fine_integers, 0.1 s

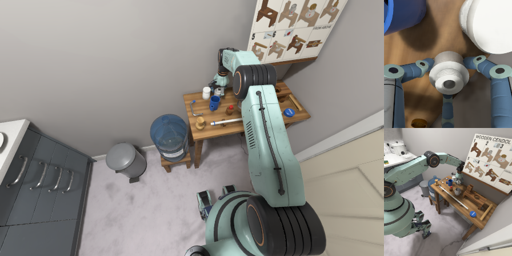R 654 -115 28, 1 -3 -100, 100 -7 1, 52, tips 0 -32 145, 30 17 146, -31 17 146. Base. Camera 40 196 685, 50 -10 -86, -20 -98 0
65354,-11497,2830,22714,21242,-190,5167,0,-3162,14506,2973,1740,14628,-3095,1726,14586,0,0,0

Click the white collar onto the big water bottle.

65399,-11448,4612,22926,20786,57,3717,0,144,12806,-1356,-702,11579,1275,-684,11630,-15,9,-2
